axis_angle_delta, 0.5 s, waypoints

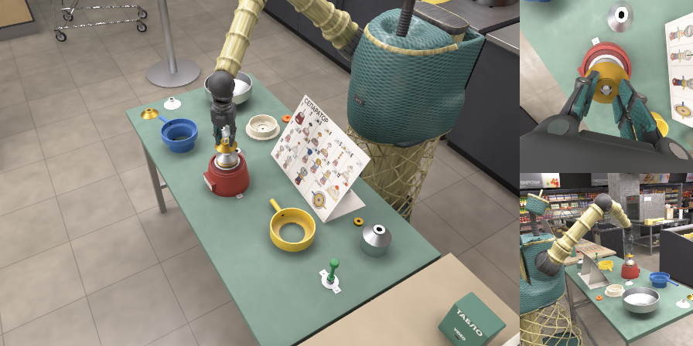R 797 -43 230, -1 -2 -100, -77 64 0, 35. Base. Camera 1262 998 1192, -36 -61 -71, -86 50 0

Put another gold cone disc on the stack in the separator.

position: 0.0 0.0 -4.5; rotation: 0.54 -0.84 0.05 0.2; gripper: 2.8
base: 0.0 0.0 0.0
